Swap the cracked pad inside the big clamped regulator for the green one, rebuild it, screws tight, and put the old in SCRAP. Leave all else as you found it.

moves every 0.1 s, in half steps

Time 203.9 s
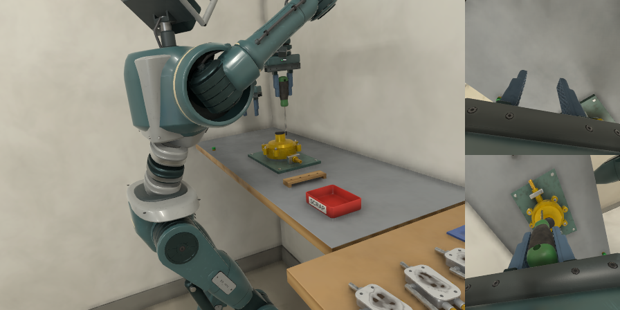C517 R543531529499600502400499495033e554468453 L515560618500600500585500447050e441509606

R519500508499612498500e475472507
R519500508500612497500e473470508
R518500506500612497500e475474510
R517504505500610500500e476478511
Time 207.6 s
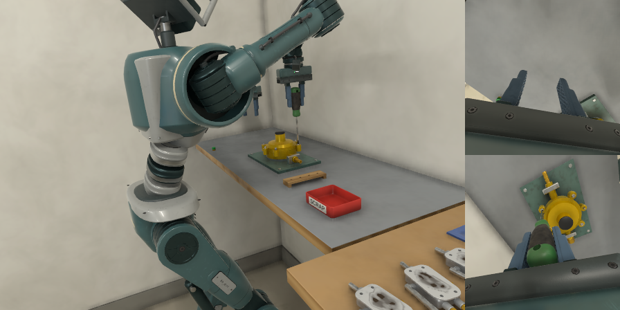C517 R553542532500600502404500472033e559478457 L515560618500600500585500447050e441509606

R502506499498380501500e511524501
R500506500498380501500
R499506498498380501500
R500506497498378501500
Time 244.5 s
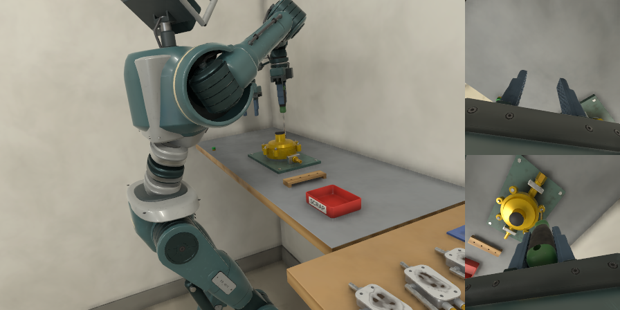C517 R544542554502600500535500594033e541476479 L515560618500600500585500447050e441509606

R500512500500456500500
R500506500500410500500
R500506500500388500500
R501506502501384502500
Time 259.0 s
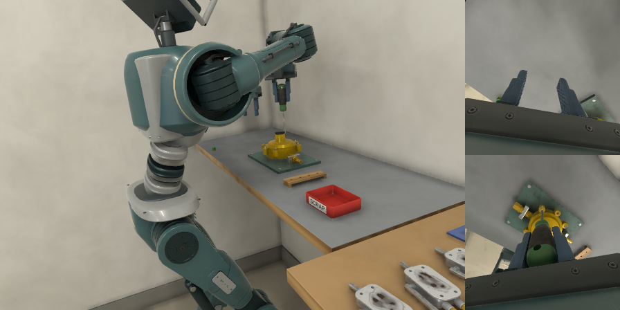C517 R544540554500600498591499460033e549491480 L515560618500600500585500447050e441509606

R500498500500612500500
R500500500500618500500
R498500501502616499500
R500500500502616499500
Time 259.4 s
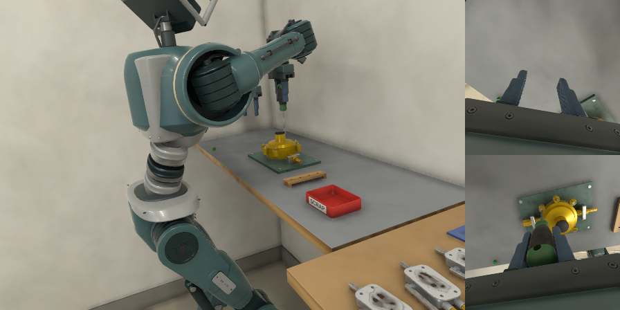C517 R544540554499600499530499405033e548489479 L515560618500600500585500447050e441509606

R500500500500616500500
R500500500500618500500
R498498501500618500500
R500498500502618499500
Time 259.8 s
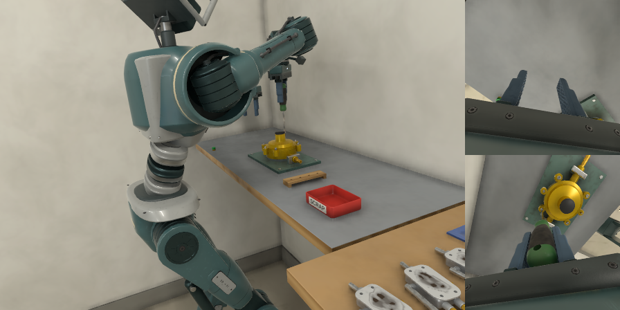C517 R544540554498600500446499416033e548487478 L515560618500600500585500447050e441509606

R500500500502616499500e496480495
R500500500500616500500
R501498502500618500500
R501500502500618500500
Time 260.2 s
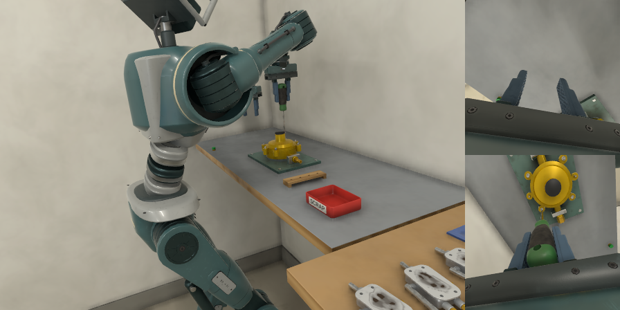C517 R544540554499600502401499487033e547483478 L515560618500600500585500447050e441509606

R500500500502618499500
R499500498502618499500
R500498500500616500500e486478501
R500500500500616500500
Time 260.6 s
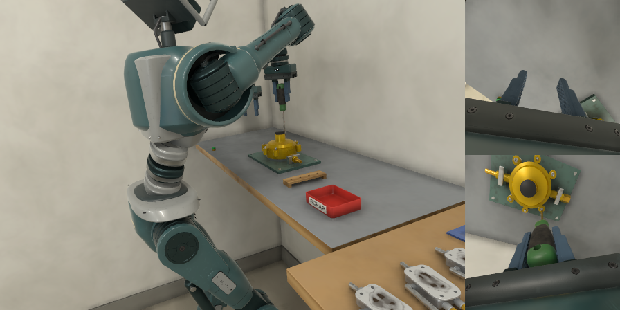C517 R544540554501600502427499568033e545479478 L515560618500600500585500447050e441509606

R502500499500618500500
R502500499500618500500
R500498500500618500500
R500502500500610500500
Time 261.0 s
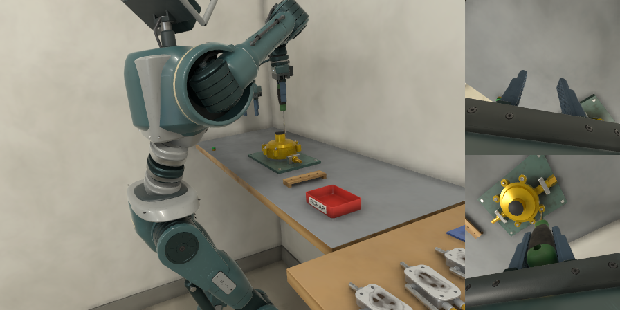C517 R544540554502600501506499600033e542476479 L515560618500600500585500447050e441509606

R500510500500568500500
R500520500500516500500
R500516500500456500500
R500506500500410500500
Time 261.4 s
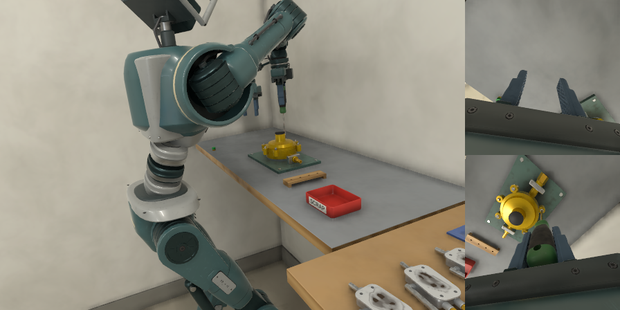C517 R544542554502600500522499598033e542476479 L515560618500600500585500447050e441509606

R500506500500388500500
R500506500500384500500e513514494
R501506502500384500500
R501506502500384500500
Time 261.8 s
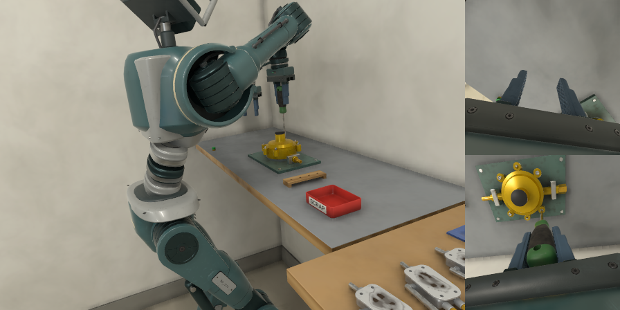C517 R544542554501600502443500582033e544479478 L515560618500600500585500447050e441509606

R501506502500382500500
R501506502500384500500
R501506502500384500500
R501506502501382502500
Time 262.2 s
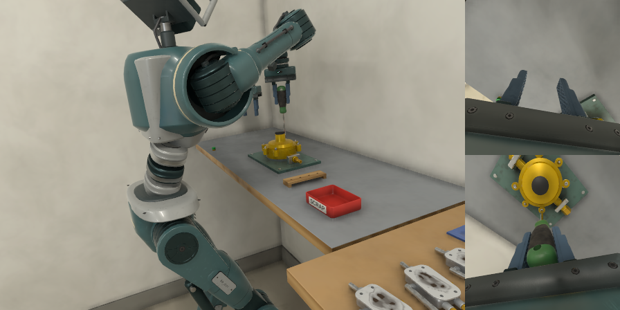C517 R544542554500600501402500521033e547483478 L515560618500600500585500447050e441509606

R502506499501382502500
R500506500501382502500
R501506502500382500500e504512502
R501506502500384500500
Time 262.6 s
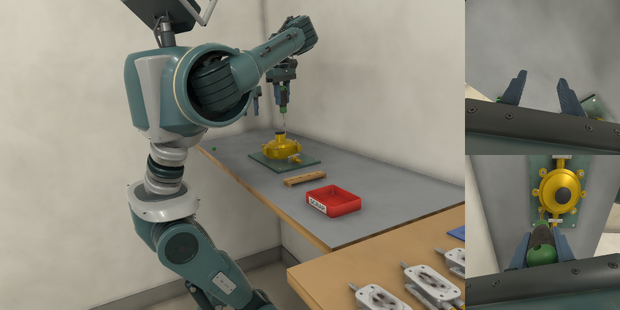C517 R544542554499600501427499431033e548487478 L515560618500600500585500447050e441509606

R500506500500384500500
R500506500501382502500
R501506502501382502500
R501506502498384501500
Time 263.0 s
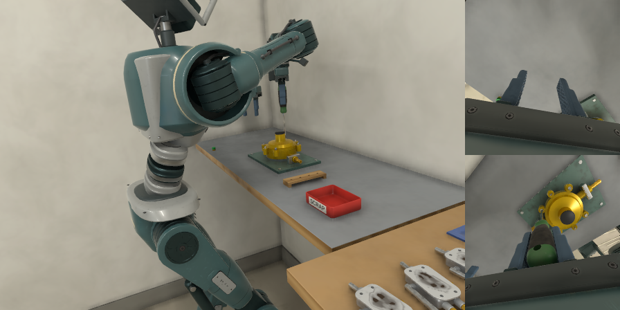C517 R544542554498600499504499400033e549489479 L515560618500600500585500447050e441509606

R501506502500384500500
R500506500500382500500
R500506500501382502500
R501506502498390501500
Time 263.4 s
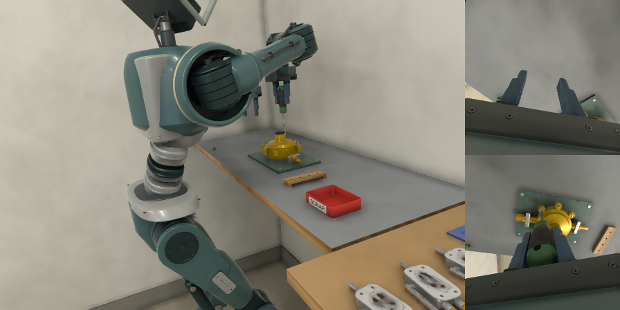C517 R544542554500600498578499438033e549491479 L515560618500600500585500447050e441509606

R501506502498430501500
hold
hold
hold
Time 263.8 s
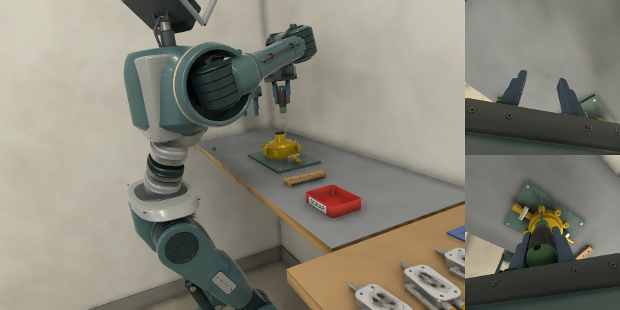C517 R544542554501600498593499464033e549492480 L515560618500600500585500447050e441509606

R500494500500486500500
R502484499
R502484499500532500500
R500492500500586500500e494486499
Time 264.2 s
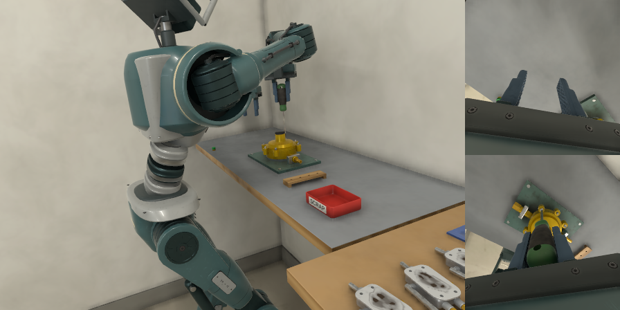C517 R544540554501600498594499466033e548491480 L515560618500600500585500447050e441509606

R498498501502610499500
R500500500502616499500
R500500500500618500500
R500500500501618502500
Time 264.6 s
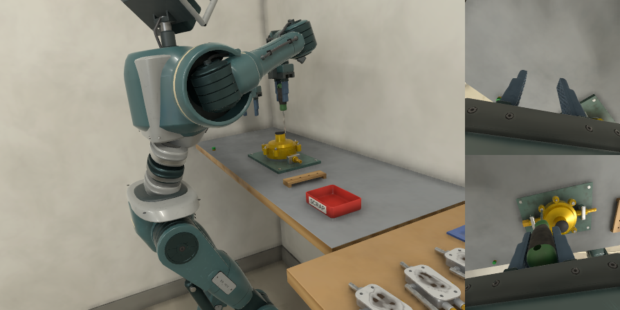C517 R544540554499600498530499405033e548489479 L515560618500600500585500447050e441509606

R498500501502616499500
R500500500502616499500
R500498500500616500500
R500498500500618500500e496482495
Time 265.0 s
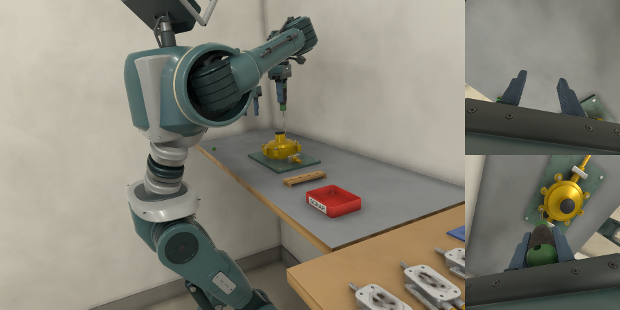C517 R544540554498600500446499416033e548487478 L515560618500600500585500447050e441509606

R498500501500618500500
R500500500502616499500
R501500502502616499500
R500500500500618500500
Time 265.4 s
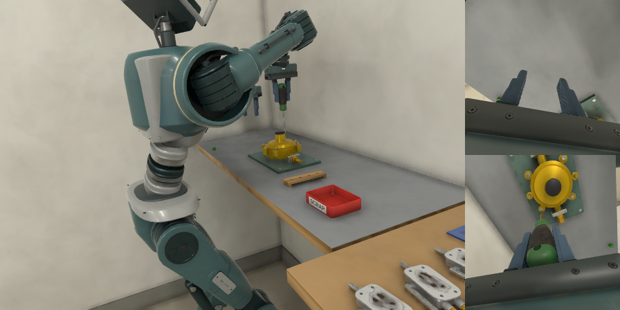C517 R544540554499600502403500477033e547483477 L515560618500600500585500447050e441509606

R500498500500618500500
R500500500500618500500e487478500
R500500500500616500500
R500498500500616500500
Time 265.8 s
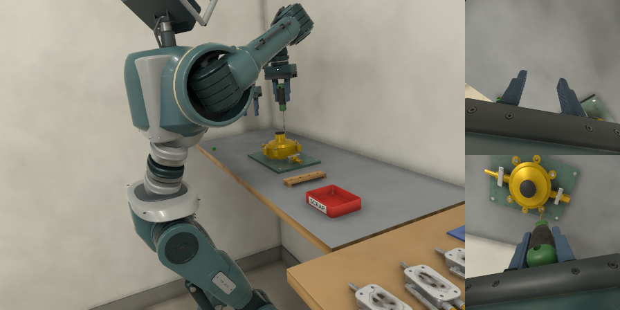C517 R544540554501600502427499568033e545479478 L515560618500600500585500447050e441509606

R502498499502616499500
R502500499500618500500
R500500500500616500500
R500502500500610500500
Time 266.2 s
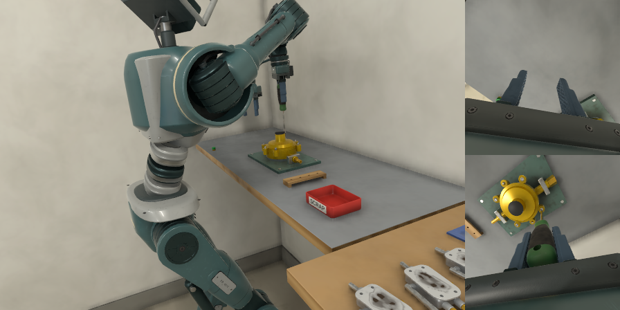C517 R544540554502600501506499600033e542476478 L515560618500600500585500447050e441509606

R500510500500568500500
R500520500500518500500
R500516500500458500500
R500506500500410500500
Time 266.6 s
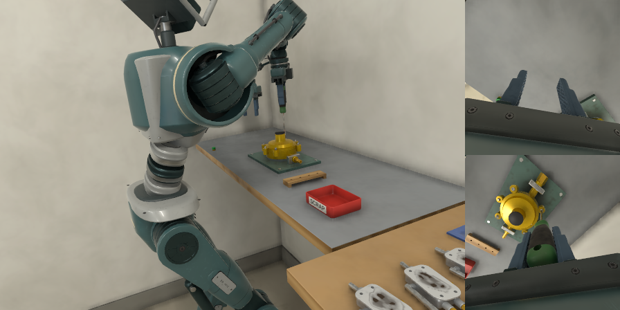C517 R544542554502600501522499597033e542476479 L515560618500600500585500447050e441509606

R500506500500388500500e513512494
R501506502500384500500
R501506502500382500500
R501506502500382500500
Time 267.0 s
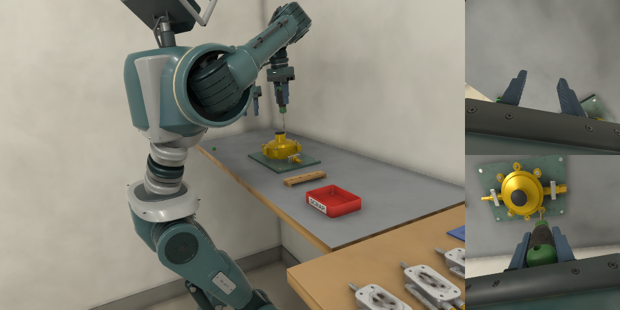C517 R544542554501600502443499582033e544479478 L515560618500600500585500447050e441509606

R501506502500384500500
R501506502500384500500
R501506502501382502500
R502506499501384502500
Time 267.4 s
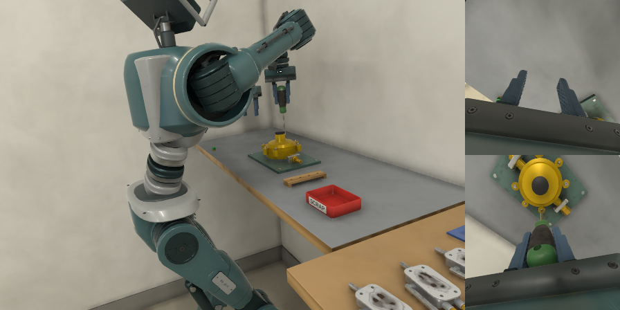C517 R544542554499600501401499510033e547483478 L515560618500600500585500447050e441509606

R500506500501382502500
R500506500500382500500
R501506502500384500500e502512503
R501506502500384500500
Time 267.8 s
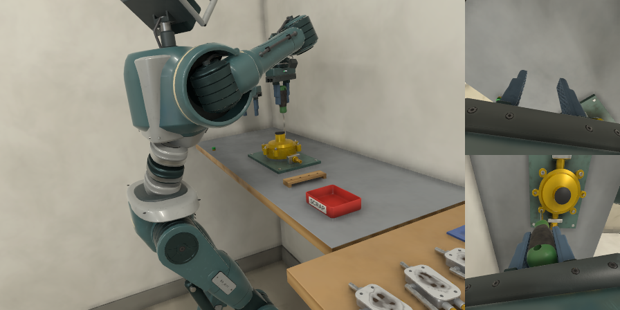C517 R544542554498600500427499432033e548487478 L515560618500600500585500447050e441509606

R501506502501384502500
R500506500501382502500
R500506500500382500500
R501506502500384500500
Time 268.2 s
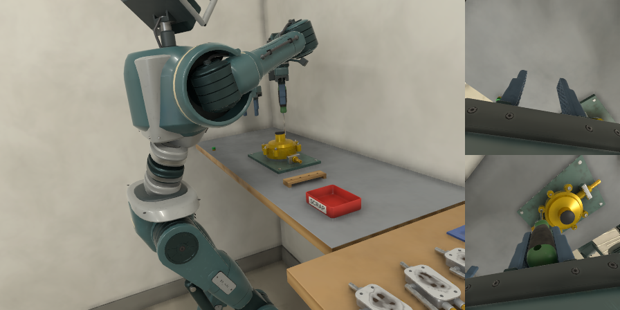C517 R544542554499600499504499400033e548489479 L515560618500600500585500447050e441509606

R501506502498384501500
R501506502500384503500
R500506500500382503500
R500506500501392502500
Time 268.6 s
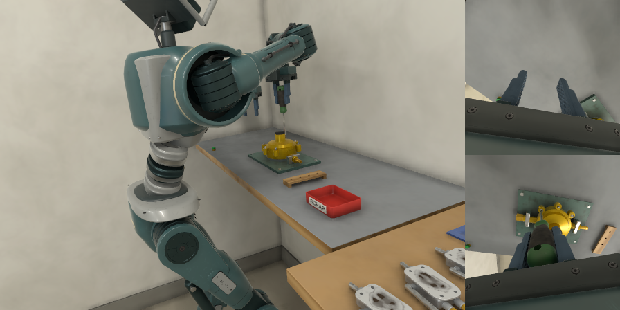C517 R544542554500600498571499429033e548491480 L515560618500600500585500447050e441509606

R500506500500430500500
hold
hold
hold
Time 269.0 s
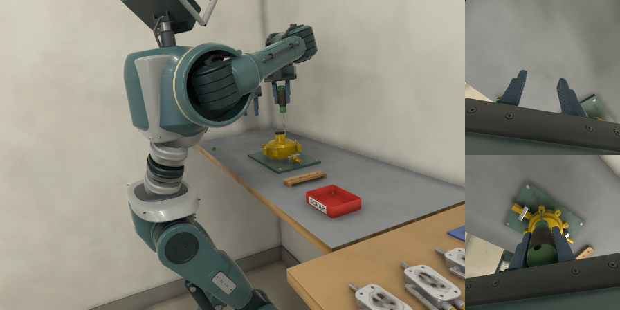C517 R544542554501600498593498464033e549492480 L515560618500600500585500447050e441509606

R502494499500486500500
R502484499
R500484500500532500500
R498492501500586500500e494488499
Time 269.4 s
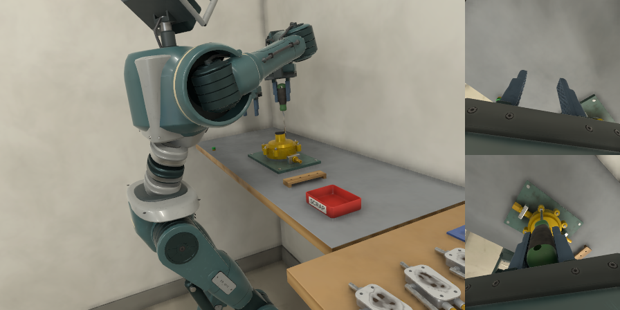C517 R544540554501600498591498459033e548491480 L515560618500600500585500447050e441509606

R500498500500610500500e496486498
R500500500500616500500
R500500500502616499500
R500500500502618499500
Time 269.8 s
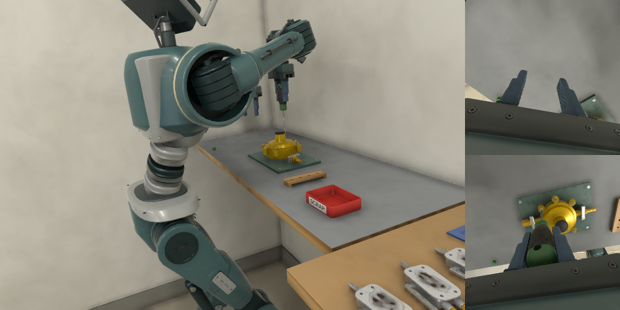C517 R544540554499600498530498405033e548489479 L515560618500600500585500447050e441509606

R500500500500618500500
R500500500500616500500
R498498501502616499500
R500498500502618499500
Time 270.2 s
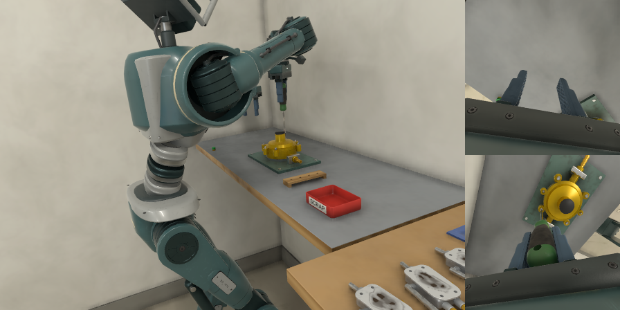C517 R544539554498600500446499416033e548487479 L515560618500600500585500447050e441509606

R500500500500618500500e495480497
R501500502500616500500
R500498503502616499500
R500500500502618499500
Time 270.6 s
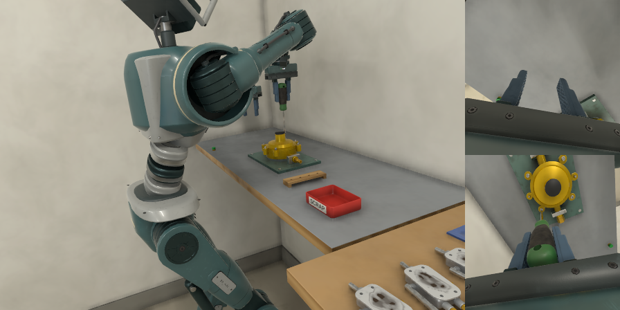C517 R544539554498600501403499477033e547483478 L515560618500600500585500447050e441509606

R500500500500618500500
R500500500500616500500
R500500500500616500500
R500500500500618500500
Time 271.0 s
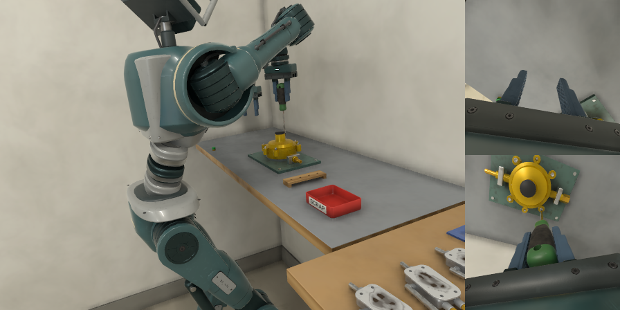C517 R544539554500600502420499560033e545479477 L515560618500600500585500447050e441509606

R502498499502618499500e482474504
R502498499502616499500
R500498500500618500500
R500502500500610500500
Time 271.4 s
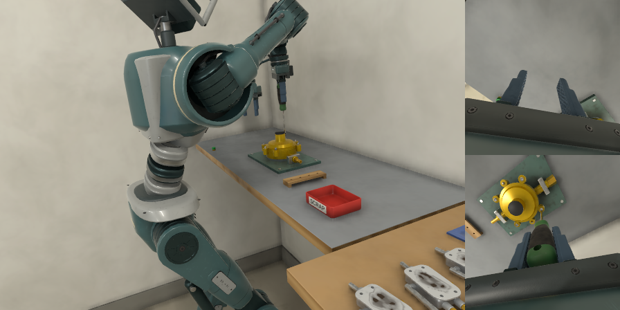C517 R544539554502600502506498600033e542475478 L515560618500600500585500447050e441509606

R500512500500568500500
R500520500500516500500
R500516500498454501500
R501506502500406500500
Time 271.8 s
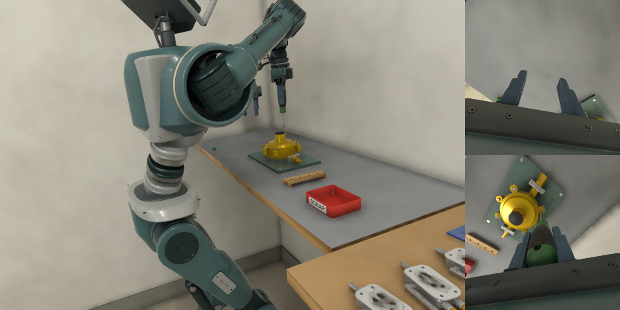C517 R544542554502600501521499598033e541476479 L515560618500600500585500447050e441509606

R500506500500384500500
R500506500500378500500
R501506502500378500500
R501506502500378500500
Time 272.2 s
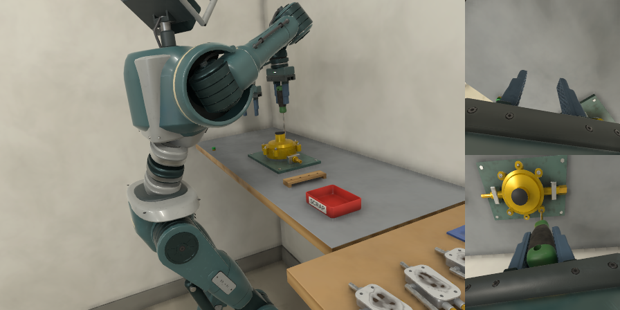C517 R544542554501600502439499579033e545480478 L515560618500600500585500447050e441509606

R500506500500378500500
R500506500501376502500
R501506502500376503500e507518502
R501506502498380501500
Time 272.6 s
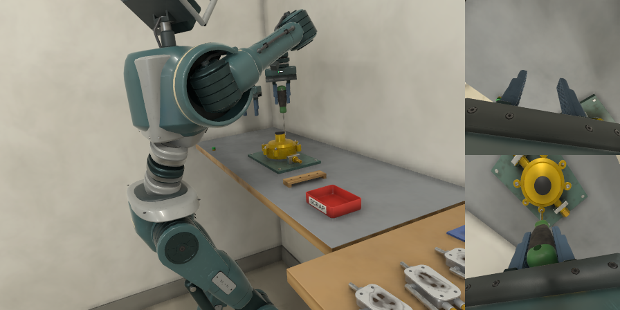C517 R544542554499600502400499502033e547484478 L515560618500600500585500447050e441509606

R500506500500378500500
R500506500501378502500
R502506499501378502500
R500506500500378500500
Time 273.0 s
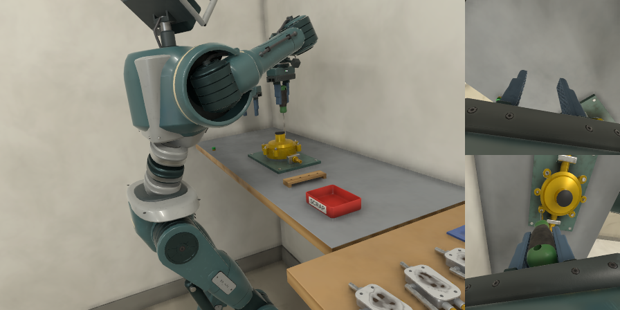C517 R544542554498600500436499423033e548487478 L515560618500600500585500447050e441509606

R500506500500376500500
R500506500498378501500
R500506500498378501500
R500506500498378501500
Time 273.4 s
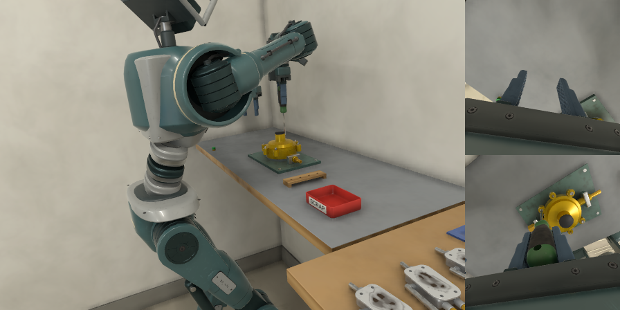C517 R544542554499600498521499402033e548490479 L515560618500600500585500447050e441509606

R500506500498378501500
R502504499498384501500
R502494499498416501500
R502484499498452501500
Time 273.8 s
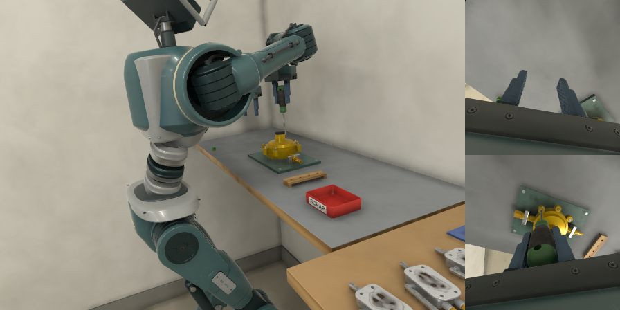C517 R544541554501600498584498445033e548491480 L515560618500600500585500447050e441509606

R500484500500480500500
hold
hold
hold
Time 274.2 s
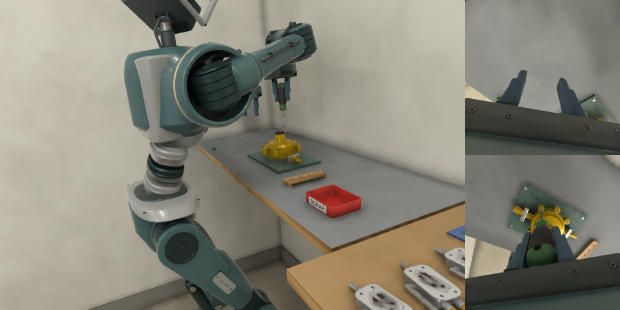C517 R544539554501600498588498453033e548491480 L515560618500600500585500447050e441509606

R500486500500504500500e496488501
R500474500500514500500e493480501
R496474498500548500500e493480501
R490482497500582500500
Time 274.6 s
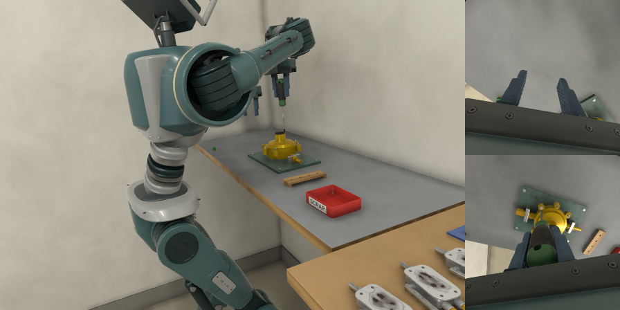C517 R544535553500600498574498432033e547488480 L515560618500600500585500447050e441509606

R489488496500602500500
R486490496502606499500
R485492494502608499500
R485492494500608500500
